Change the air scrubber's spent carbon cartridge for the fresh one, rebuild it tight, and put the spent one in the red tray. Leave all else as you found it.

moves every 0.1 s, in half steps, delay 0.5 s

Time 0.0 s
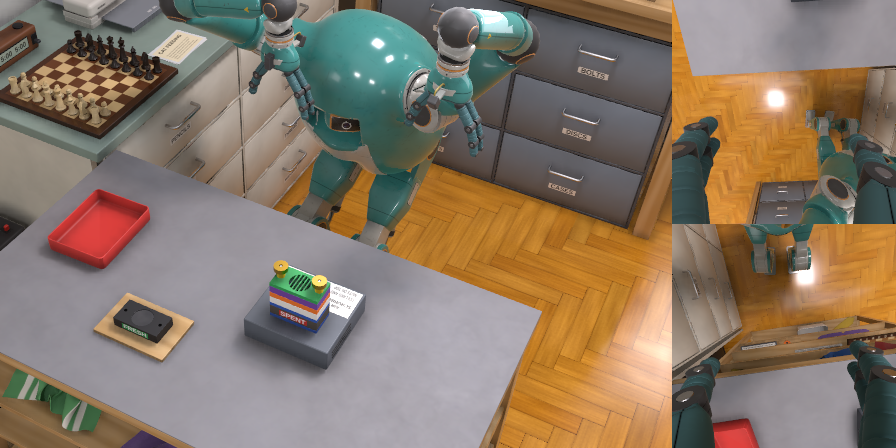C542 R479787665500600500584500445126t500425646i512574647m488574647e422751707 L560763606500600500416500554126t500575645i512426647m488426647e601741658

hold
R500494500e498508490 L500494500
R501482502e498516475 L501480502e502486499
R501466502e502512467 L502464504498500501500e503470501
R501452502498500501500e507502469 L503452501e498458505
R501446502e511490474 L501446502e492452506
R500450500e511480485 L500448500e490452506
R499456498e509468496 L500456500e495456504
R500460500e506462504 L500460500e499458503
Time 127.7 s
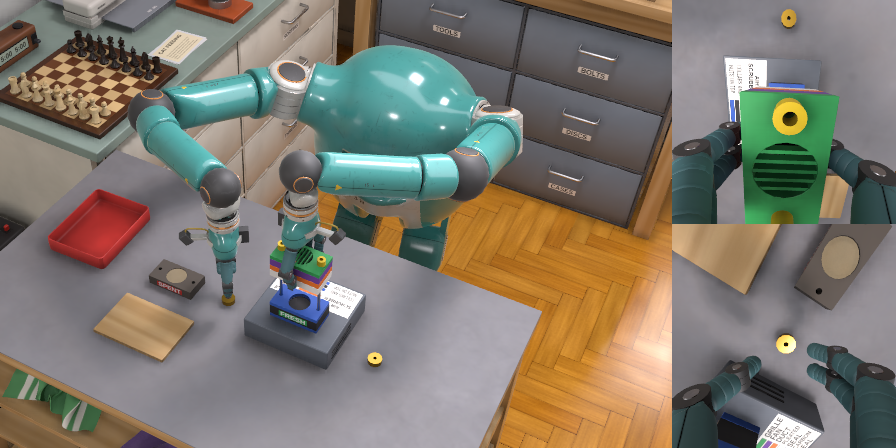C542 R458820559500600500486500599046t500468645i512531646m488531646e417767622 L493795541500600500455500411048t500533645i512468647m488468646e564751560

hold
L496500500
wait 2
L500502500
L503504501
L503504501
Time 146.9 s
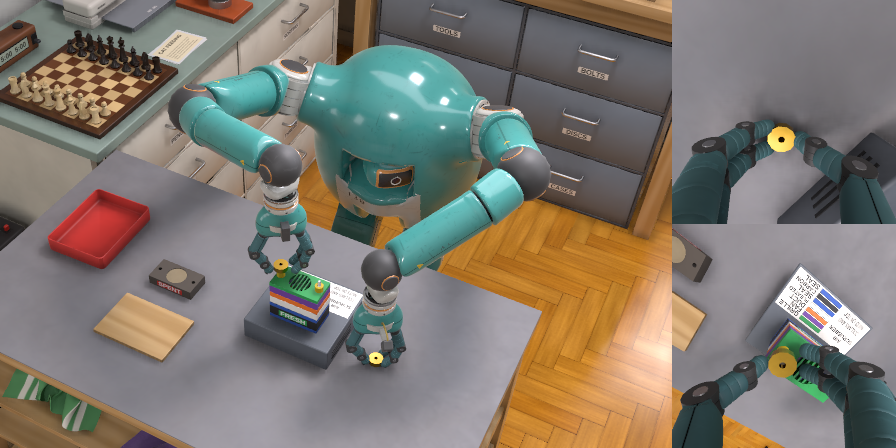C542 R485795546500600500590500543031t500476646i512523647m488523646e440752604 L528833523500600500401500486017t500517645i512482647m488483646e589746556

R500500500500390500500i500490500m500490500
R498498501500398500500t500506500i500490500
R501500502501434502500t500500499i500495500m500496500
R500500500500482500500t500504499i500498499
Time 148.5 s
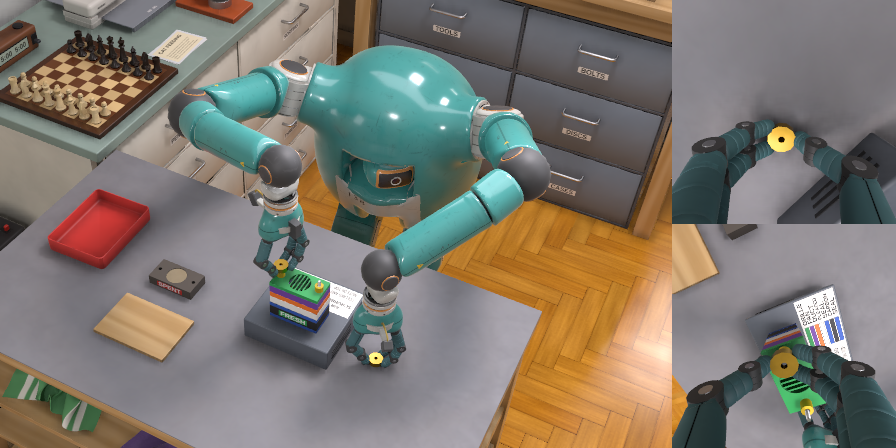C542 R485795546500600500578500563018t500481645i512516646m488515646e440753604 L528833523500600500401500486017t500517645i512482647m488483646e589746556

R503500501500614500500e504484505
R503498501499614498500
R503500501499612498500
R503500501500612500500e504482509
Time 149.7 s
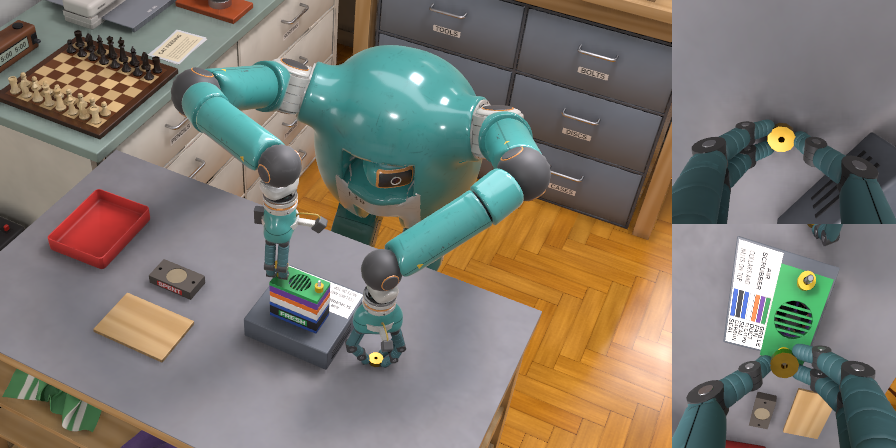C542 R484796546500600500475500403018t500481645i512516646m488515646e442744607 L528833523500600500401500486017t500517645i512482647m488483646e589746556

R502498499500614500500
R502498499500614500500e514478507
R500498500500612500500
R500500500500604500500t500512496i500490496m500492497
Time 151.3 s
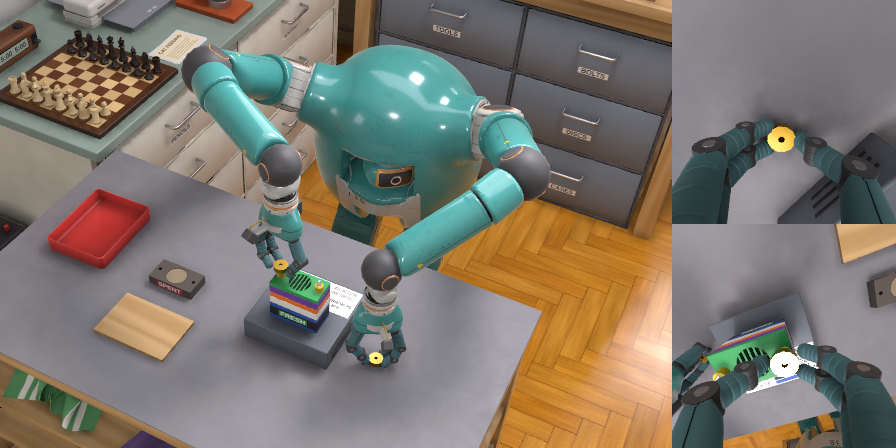C542 R485795546500600500428500569028t500476646i512522647m488520646e447734611 L528833523500600500401500486017t500517645i512482647m488483646e589746556

R500500500500454500500e498502501
R500500500498406501500
R500500500500388500500
R500500500500388500500e488520492
R500500500500388500500
R500500500500388500500e491516495
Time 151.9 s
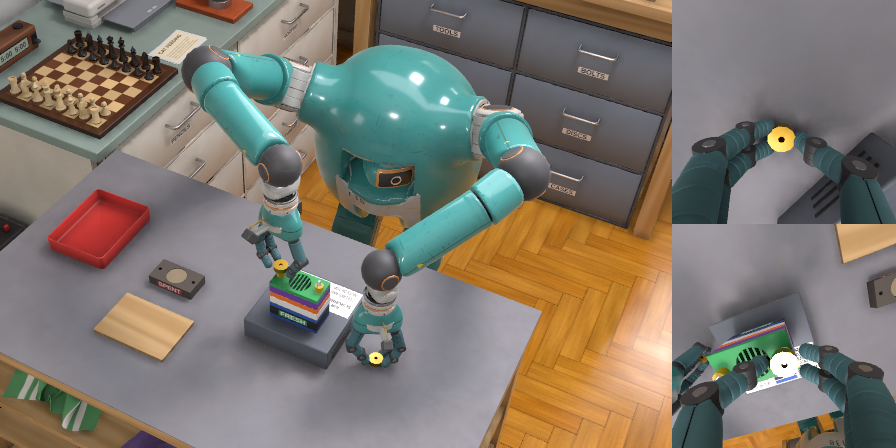C542 R485795546500600500425500566031t500475646i512523647m488523646e447734611 L528833523500600500401500486017t500517645i512482647m488483646e589746556

R498502501500386500500
R500500500500386500500
R500500500501386502500e493516494
R500500500501386502500
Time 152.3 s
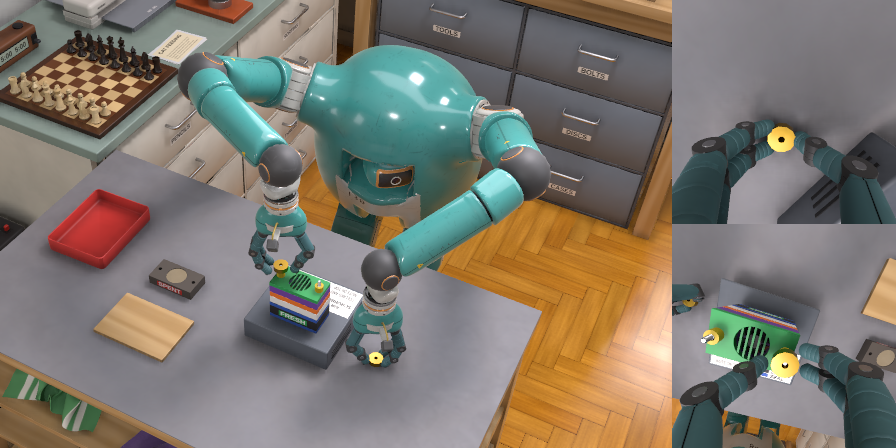C542 R485796546500600500400500501031t500475646i512523647m488523646e445737610 L528833523500600500401500486017t500517645i512482647m488483646e589746556

R500500500500388500500
R500502500500388500500e495516493
R500500500500386500500
R500500500500388500500
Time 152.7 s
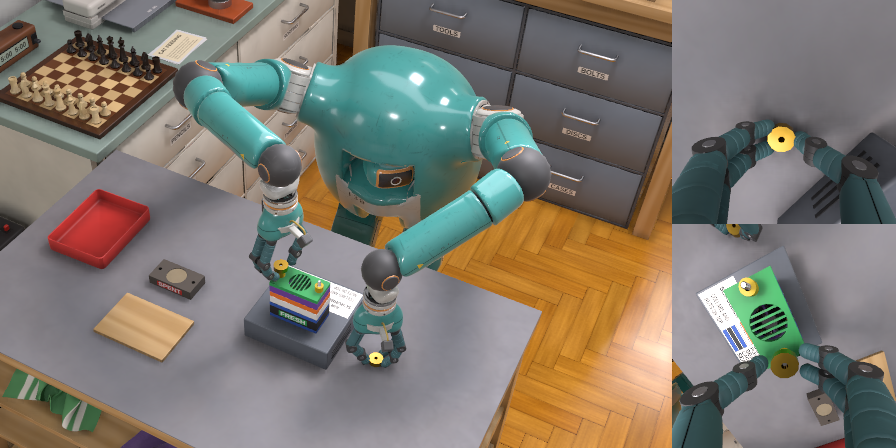C542 R485795546500600500432500426031t500475646i512523647m488523646e443741608 L528833523500600500401500486017t500517645i512482647m488483646e589746556

R500500500501388502500e498514494
R500500500501388502500
R500500500500386500500e498512494
R500502500500386500500
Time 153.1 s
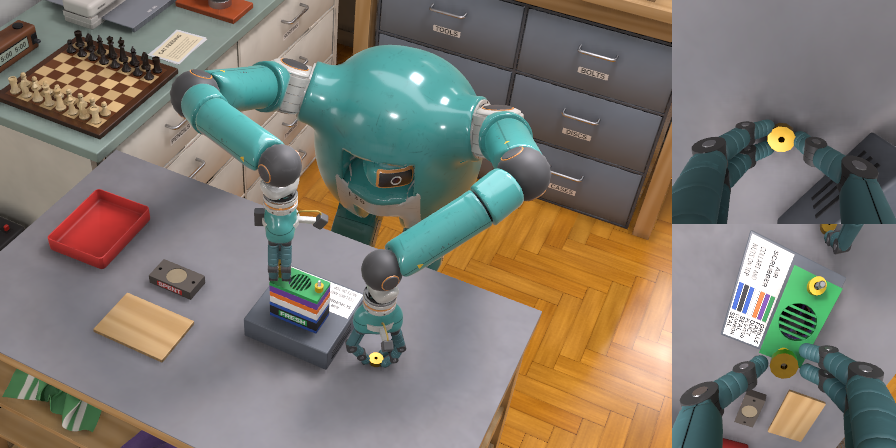C542 R484796546500600500510500400031t500475646i512523647m488523646e441745607 L528833523500600500401500486017t500517645i512482647m488483646e589746556

R500500500500388500500
R500500500501388502500e498512496
R500500500501388502500
R500500500500388500500
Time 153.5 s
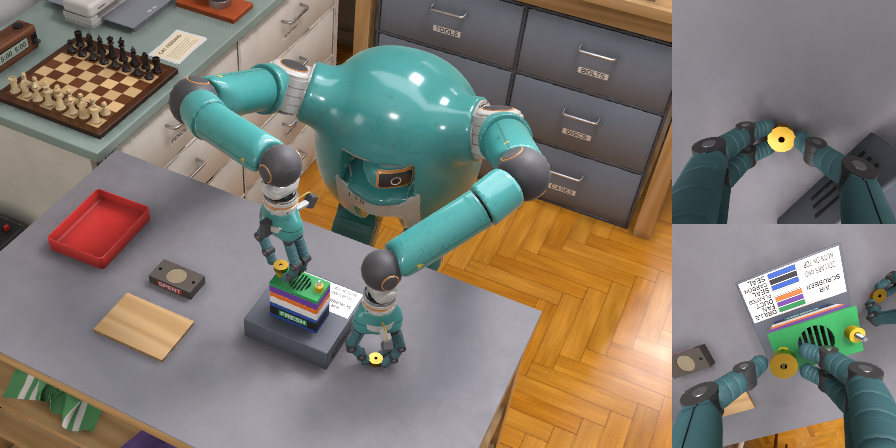C542 R485795546500600500580500440031t500475646i512523647m488523646e441748606 L528833523500600500401500486017t500517645i512482647m488483646e589746556

R500502500500386500500e498510496
R500500500500386500500
R500498500501386502500
R500500500501388502500t500505500i500495500m500496500e502508495
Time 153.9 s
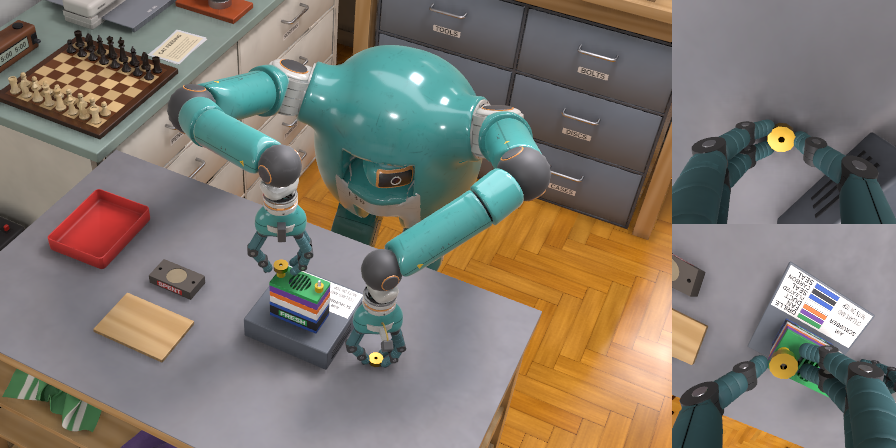C542 R485795546500600500596500530031t500475646i512523647m488523646e440752604 L528833523500600500401500486017t500517645i512482647m488483646e589746556

R500500500500388500500t500511500m500490500
R500500500500396500500t500505500i500495500m500490500
R501502502500432500500t500500499i500494500m500495500
R501502502500482500500t500499499i500495500m500501500
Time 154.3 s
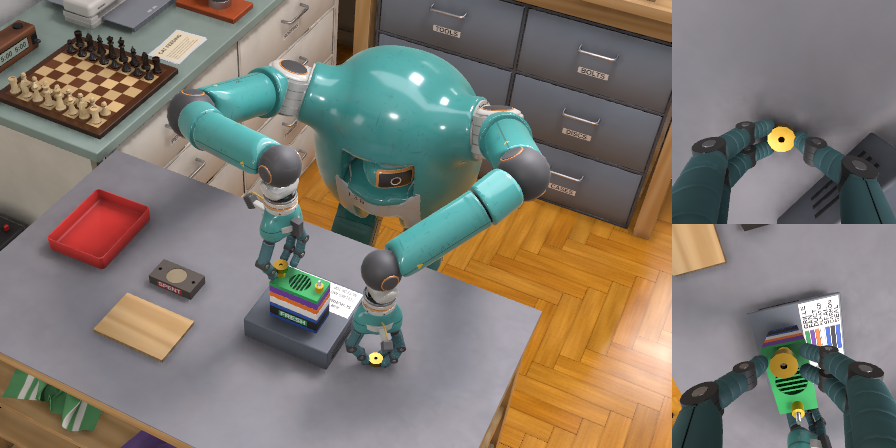C542 R485796546500600500551500586031t500475646i512523647m488523646e439754604 L528833523500600500401500486017t500517645i512482647m488483646e589746556

R500500500500542500500t500507498i500498499m500498499e501494502
R500500500500588500500t500514496i500495498m500493498
R500500500500610500500e500484506
R501500502500612500500t500513496i500493497m500491497
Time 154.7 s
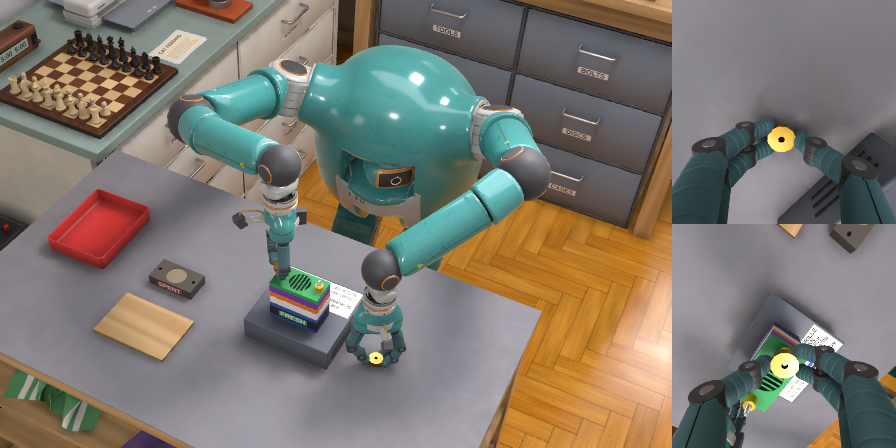C542 R485795546500600500467500594020t500480646i512518647m488516647e439757603 L528833523500600500401500486017t500517645i512482647m488483646e589746556

R501500502500614500500t500514495i500492497m500490497
R501500502499612498500t500515494i500491496m500489496e500488504
R501500502499614498500t500517493i500490496m500488495
R501498502500612500500t500515494i500491497m500490496
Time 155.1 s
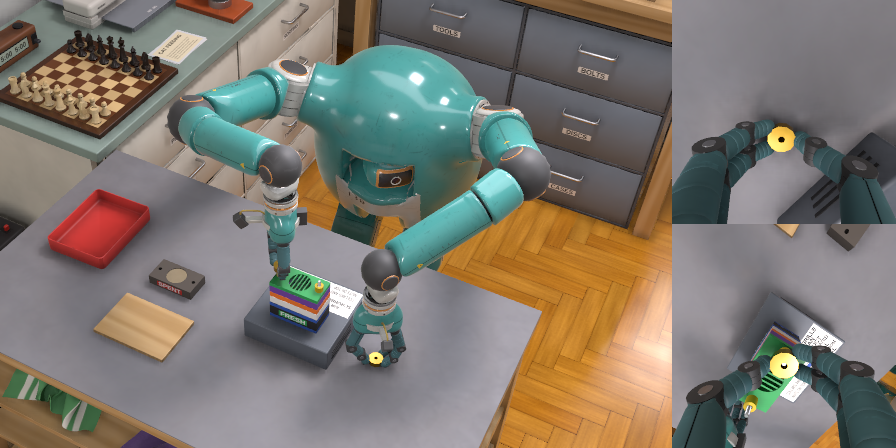C542 R485796546500600500494500600019t500481646i512517647m488516647e439756603 L528833523500600500401500486017t500517645i512482647m488483646e589746556

R501498502500612500500t500517494m500489496e504482505
R503498501500612500500t500517493i500490496m500488495
R503500501499614498500
R503500501499614498500e502486506
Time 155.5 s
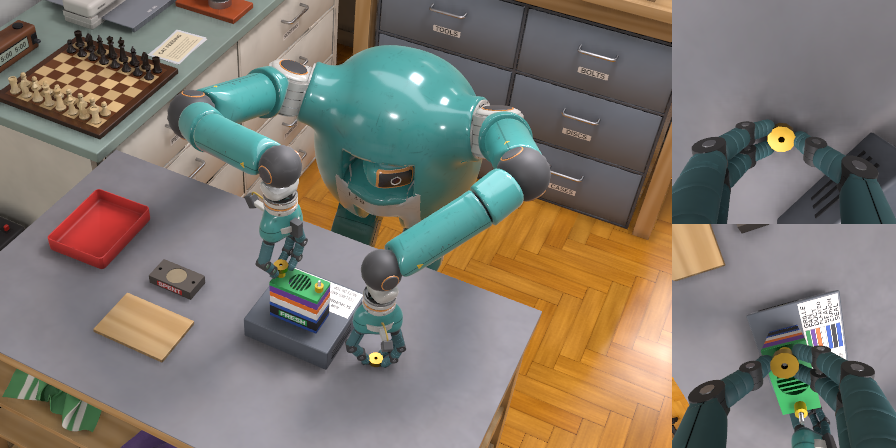C542 R484796546500600500577500564017t500481646i512516646m488515646e439753604 L528833523500600500401500486017t500517645i512482647m488483646e589746556

R503498501499614498500
R502498499500612500500e505482507
R502498499500612500500t500515494i500491497m500489496
R502498499500614500500t500514495i500492497m500490496
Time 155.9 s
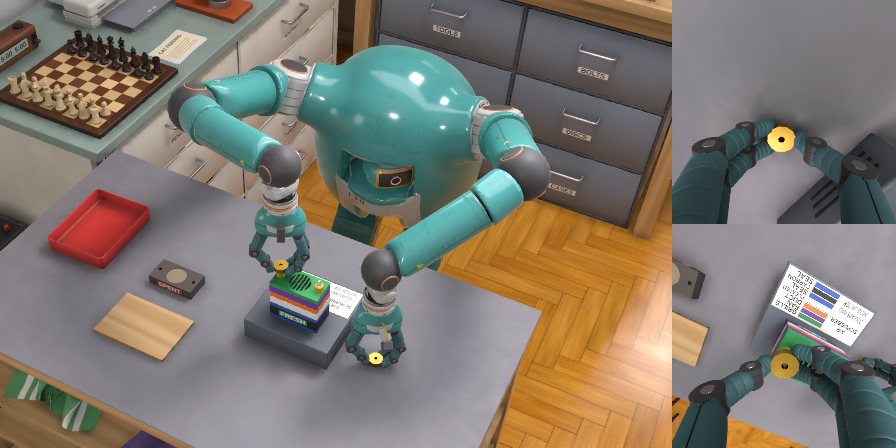C542 R484796546500600500599500486017t500482646i512516646m488515646e440750605 L528833523500600500401500486017t500517645i512482647m488483646e589746556

R502498499499614498500t500513495i500493497e505482507
R502500499497614499500t500515494i500491497
R502498499498612501500t500516493i500490496m500488495
R501498497500614500500t500517493e508482508
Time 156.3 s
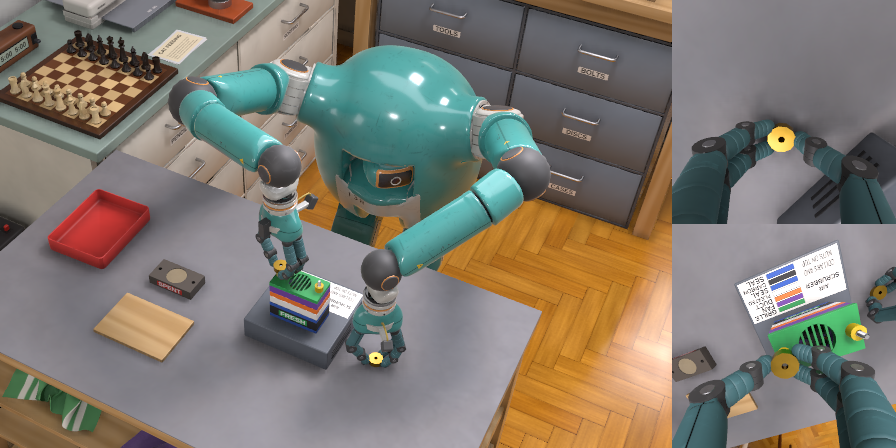C542 R484796546500600500556500417017t500482645i512516646m488515646e441746606 L528833523500600500401500486017t500517645i512482647m488483646e589746556

R501498497499614498500t500514495i500491497m500489496
R501498497497614499500t500516494i500490497m500488496e508480508
R499498498500614500500t500517493i500489496m500487495
R499500498500612500500e511480506
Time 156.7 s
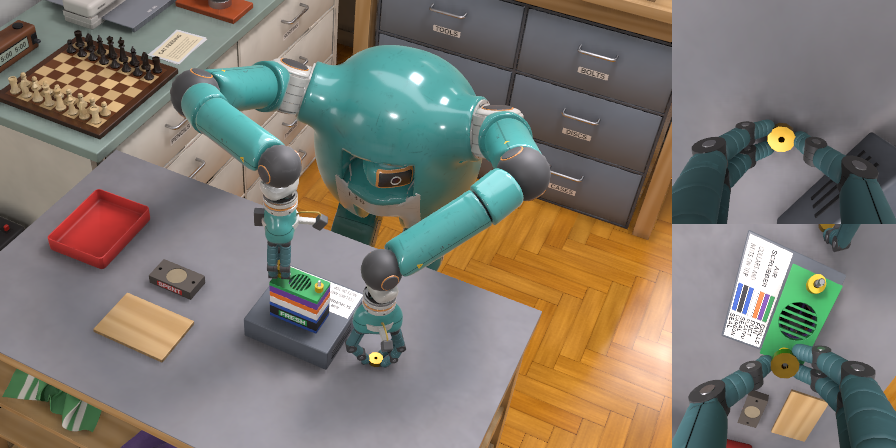C542 R484796546500600500486500401017t500482646i512516646m488515646e442744607 L528833523500600500401500486017t500517645i512482647m488483646e589746556

R499500498500612500500
R500498500500614500500t500515494i500490496m500488495e512478508 Lt500485494m500510497
R500498500500614500500t500513495i500492497m500489496
R500498500498606501500t500509497i500495498m500493498
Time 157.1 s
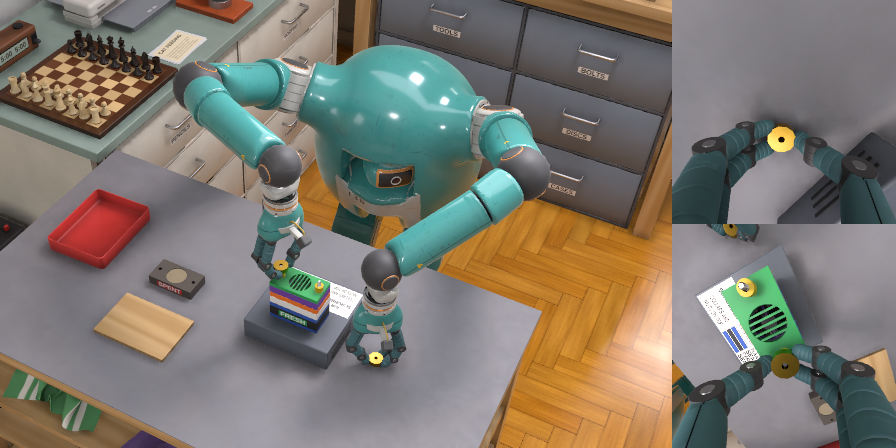C542 R485796546500600500411500453017t500482645i512516646m488516646e444739609 L528833523500600500401500486017t500517645i512482647m488483646e589746556

R500498500498566501500t500503499i500498499m500497499
R500498500500524500500t500499500i500501500m500501500
Rt500498500i500502500m500502500
Rt500497500i500503500m500503500
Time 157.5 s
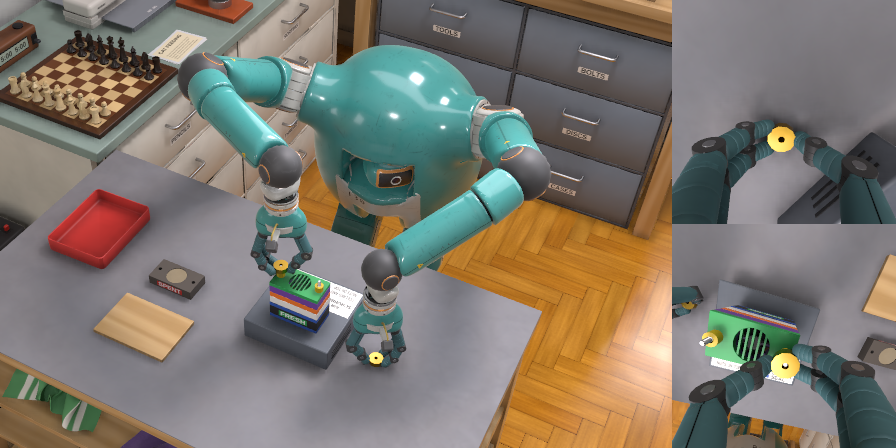C542 R485796546500600500406500534017t500482645i512516646m488516646e446735610 L528833523500600500401500486017t500517645i512482647m488483646e589746556

Rt500496500i500504500m500504500
Rt500496500i500505500m500505500
Ri500503500
hold
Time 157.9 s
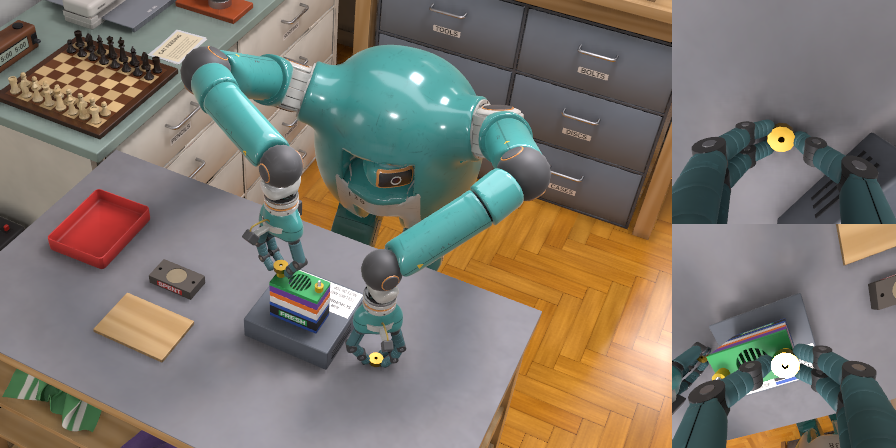C542 R485796546500600500427500568019t500481646i512518647m488517647e447734611 L528833523500600500401500486017t500517645i512482647m488483646e589746556

hold
hold
hold
R500502500500454500500e496502502
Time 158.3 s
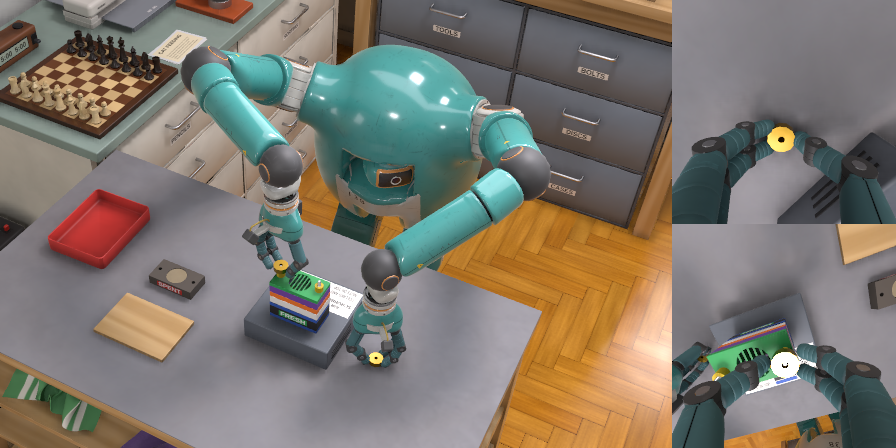C542 R485796546500600500427500568028t500477646i512522647m488521647e447734611 L528833523500600500401500486017t500517645i512482647m488483646e589746556

R500502500500408500500
R498500501500390500500
R498500501500388500500e487520495
R500500500500386500500
R500500500501386502500
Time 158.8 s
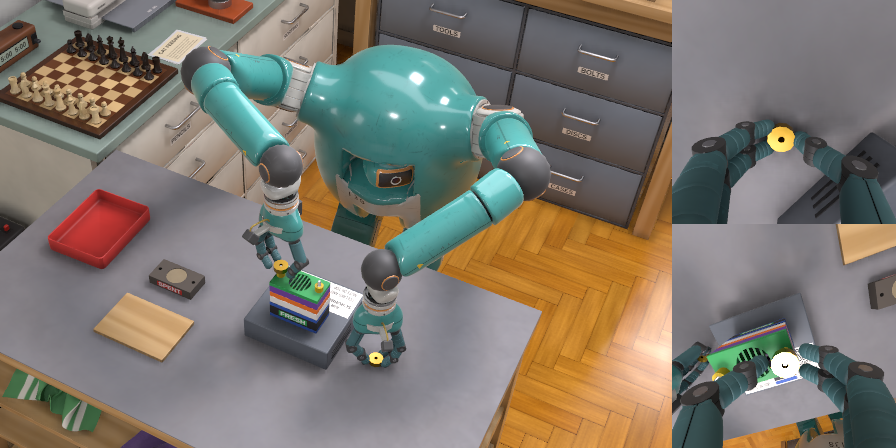C542 R485796546500600500424500565031t500475646i512523647m488523647e447734611 L528833523500600500401500486017t500517645i512482647m488483646e589746556

R500498500500388500500e491516495
R500500500500388500500
R500500500500386500500
R500502500501386502500e495516493
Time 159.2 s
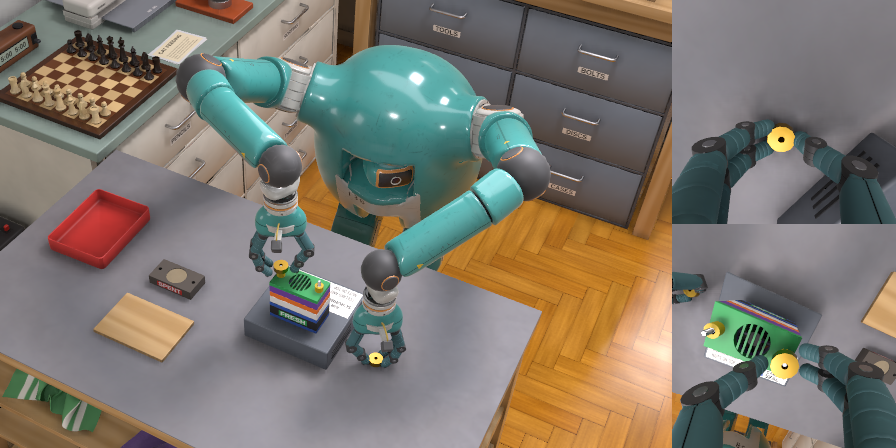C542 R485796546500600500402500479031t500475646i512523647m488523647e444739609 L528833523500600500401500486017t500517645i512482647m488483646e589746556

R500500500501388502500
R501500502500386500500
R498502501500386500500e492516497
R500500500500388500500
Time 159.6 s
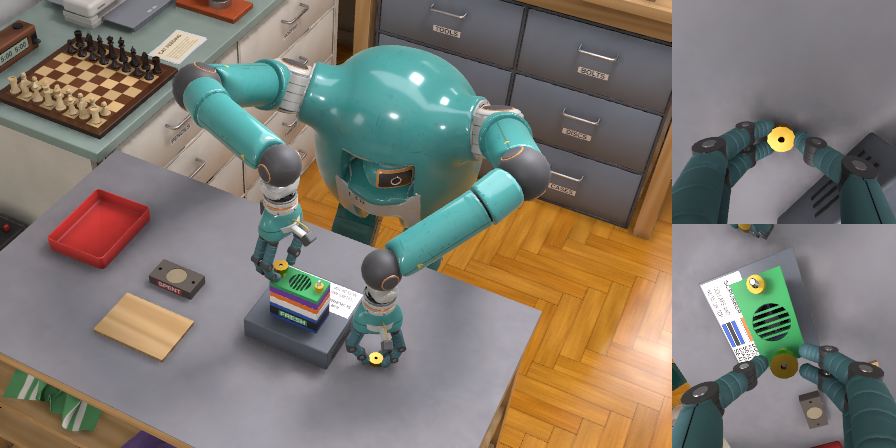C542 R485796546500600500450500414031t500475646i512523647m488523647e442743608 L528833523500600500401500486017t500517645i512482647m488483646e589746556

R500500500501388502500
R500500500501386502500e498514494
R500500500500388500500
R500500500500386500500e498508496
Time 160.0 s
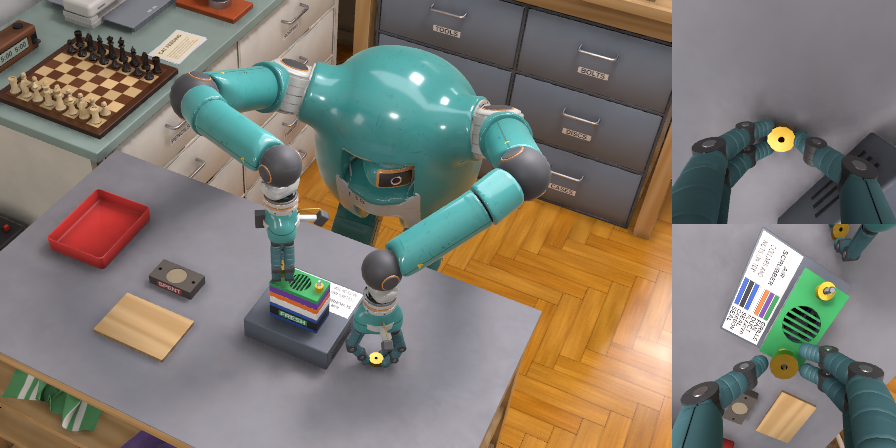C542 R485796546500600500531499405031t500475646i512523647m488523647e441746607 L528833523500600500401500486017t500517645i512482647m488483646e589746556

R500502500501386502500
R500500500501386502500
R500500500500388500500
R500500500500386500500e498510496
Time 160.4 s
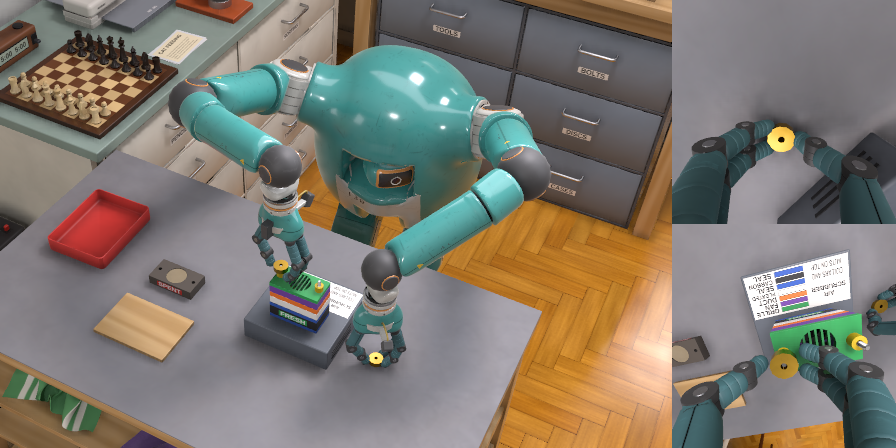C542 R484796546500600500586500449031t500475646i512523647m488523647e440749606 L528833523500600500401500486017t500517645i512482647m488483646e589746556

R500500500500386500500
R500500500500386500500
R500500500501388502500e500512496
R500500500501388502500t500505500i500496500m500495500
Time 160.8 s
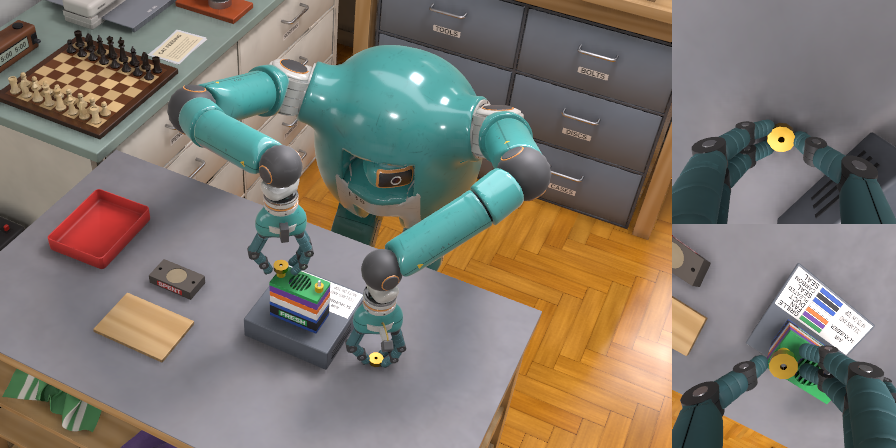C542 R485796546500600500595500530031t500475646i512523647m488523647e440752605 L529833523500600500401500486017t500517645i512482647m488483646e589746556

R502500499500386500500t500506500i500495500m500494500e502508495
R500500500500394500500t500506500i500495500m500494500
R500500500500434500500i500495500m500494500
R501500502500482500500t500501499i500495500m500499499
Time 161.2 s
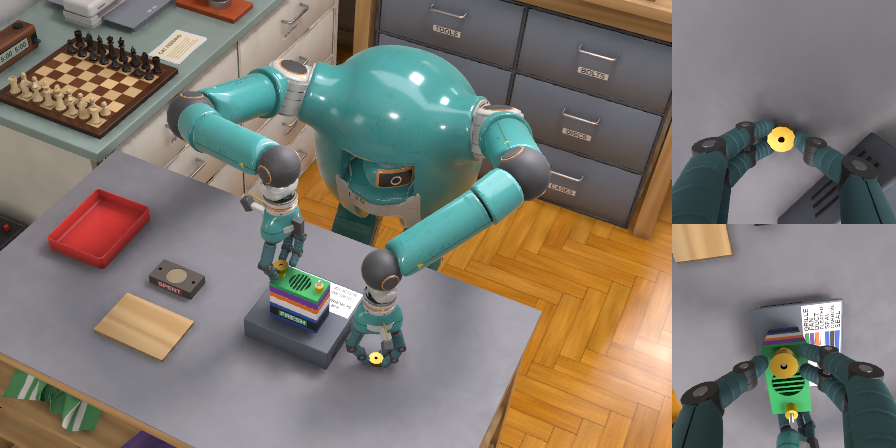C542 R484796546500600500532500595031t500475646i512523647m488523647e439755603 L528833523500600500401500486017t500517645i512482647m488483646e589746556

R501500502500542500500t500503499i500499500m500498499
R501500502500588500500t500510497i500496499m500494498e502486504
R500500500500610500500t500516495i500493497m500489497
R500500500500612500500t500514495m500491497
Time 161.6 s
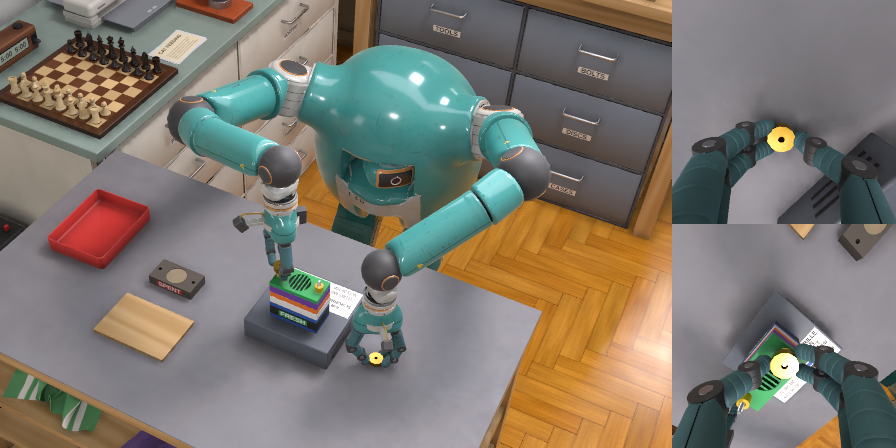C542 R484796546500600500463500593021t500480646i512518647m488518647e439757603 L528833523500600500401500486017t500517645i512482647m488483646e589746556

R501500502500614500500t500514494i500491496m500491496e500490504
R501500502500614500500t500516493i500490496m500490496
R501500502499612498500i500490496m500489496e500482506
R501498502499612498500t500517493
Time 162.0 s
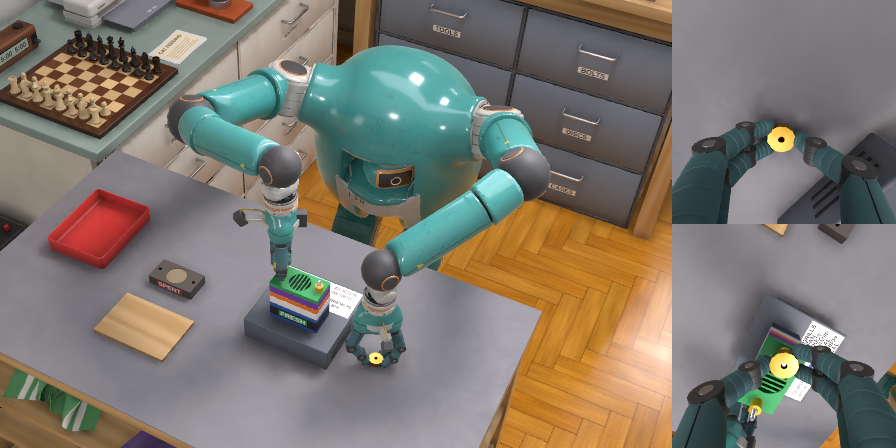C542 R485796546500600500504500600019t500481646i512516647m488516646e439756603 L528833523500600500401500486017t500517645i512482647m488483646e589746556

R501498502500614500500
R503498501500612500500i500489496e502486506
R503498501500612500500
R503498501499614498500
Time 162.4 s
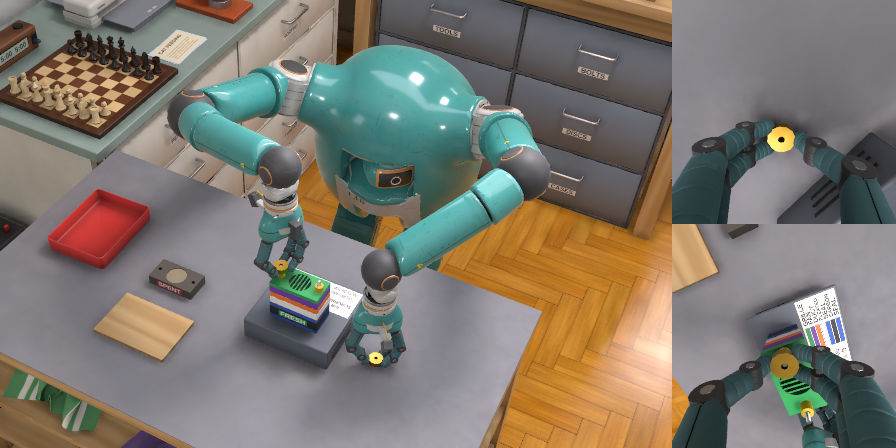C542 R484796546500600500577500564017t500482646i512516646m488515646e440754604 L528833523500600500401500486017t500517645i512482647m488483646e589746556

R503498501499614498500e502484506
R503498501500614500500
R502498499500612500500e507482506
R502498499499612498500
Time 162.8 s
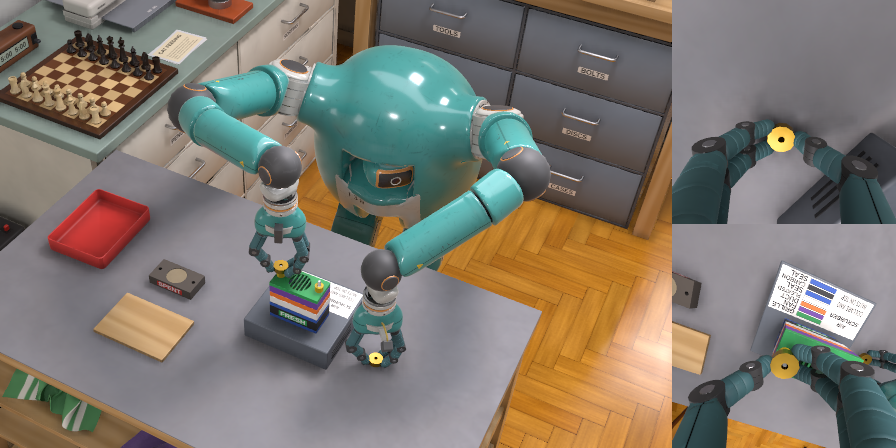C542 R484796546500600500597500476017t500482646i512516646m488515646e440750605 L528833523500600500401500486017t500517645i512482647m488483646e589746556

R502498499499614498500
R502500499500614500500e507480506
R502498499500614500500
R502498499498612501500
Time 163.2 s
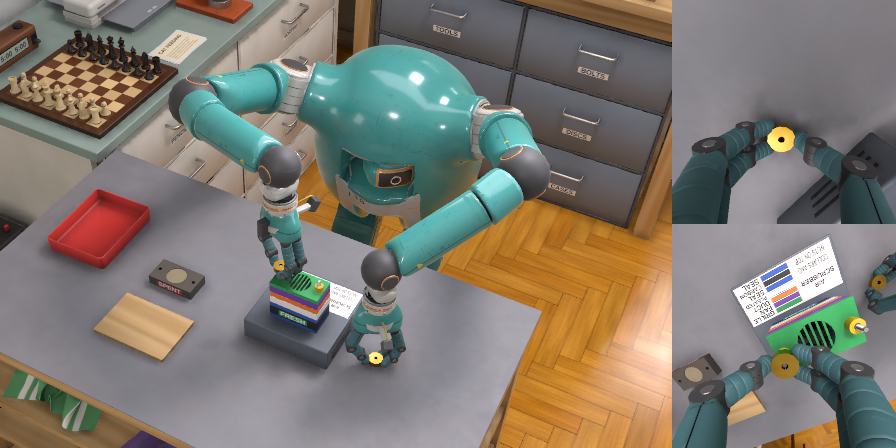C542 R484796546500600500556500417017t500482646i512516646m488515646e440748606 L528833523500600500401500486017t500517645i512482647m488483646e589746556

R501498497500612500500e508482508
R501498497499614498500
R502498499499614498500 Lm500511496
R500500500500612500500e510480509
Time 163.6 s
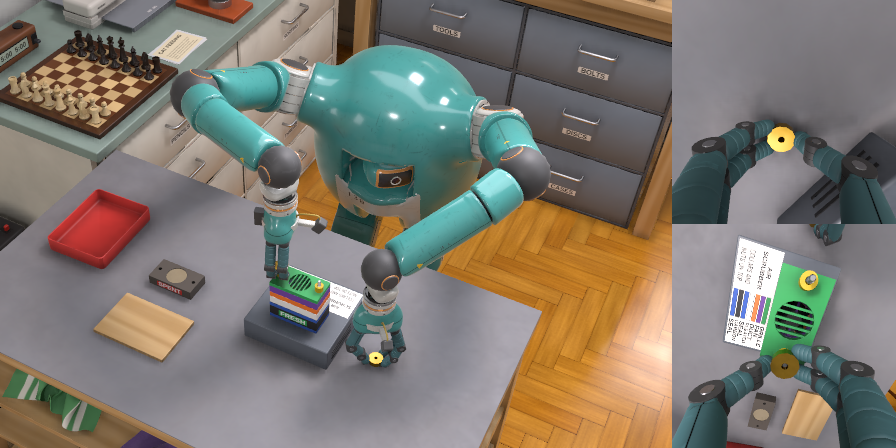C542 R484796546500600500476500403017t500482646i512516646m488515646e441744607 L528833523500600500401500486017t500517645i512482647m488483646e589746556

R499498498500612500500
R500498500500614500500
R500500500500614500500e512478508
R500498500500606500500t500512496i500492497m500491497
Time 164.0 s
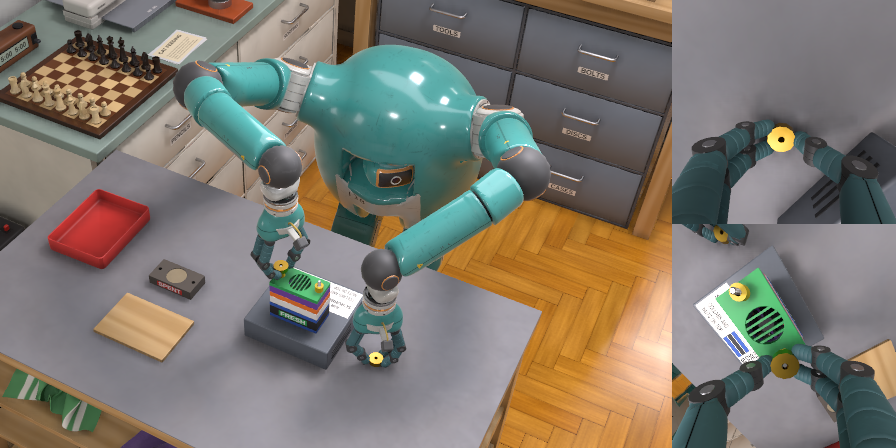C542 R485796546500600500412500453017t500482645i512516646m488516646e443741608 L528833523500600500401500486017t500517645i512482647m488483646e589746556

R500498500500566500500t500504499i500497499m500497499
R500498500500524500500t500499500i500501500m500501500
Rt500498500i500502500m500502500
Rt500497500i500503500m500503500
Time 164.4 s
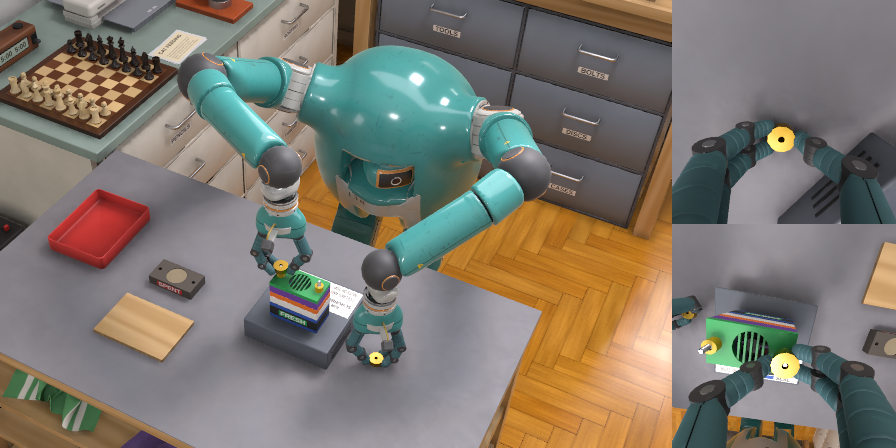C542 R485796546500600500410500544017t500482645i512516646m488516646e446736610 L528833523500600500401500486017t500517645i512482647m488483646e589746556

Rt500496500i500504500m500504500
Ri500506500m500506500
Ri500504500
Rm500503500
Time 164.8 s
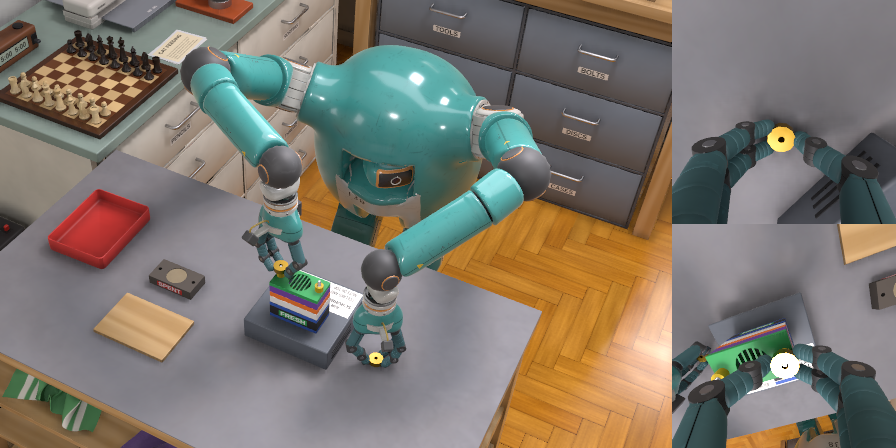C542 R485796546500600500427500568021t500480646i512518647m488517647e447734611 L528833523500600500401500486017t500517645i512482647m488483646e589746556

Rm500501500
hold
hold
R500502500500454500500
R500502500500408500500e490514496
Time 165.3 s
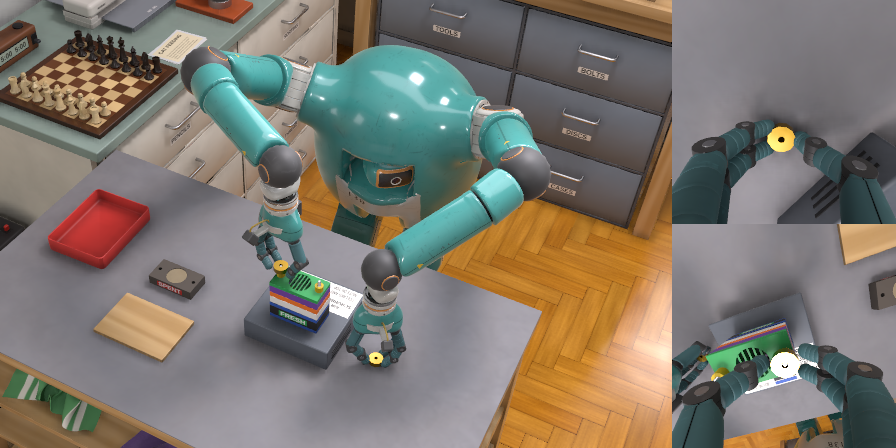C542 R485796546500600500426500568030t500476646i512523647m488523647e447734611 L528833523500600500401500486017t500517645i512482647m488483646e589746556

R498500501500388500500
R498498501500388500500
R500500500500388500500e490518496
R500500500500388500500
R500500500500388500500
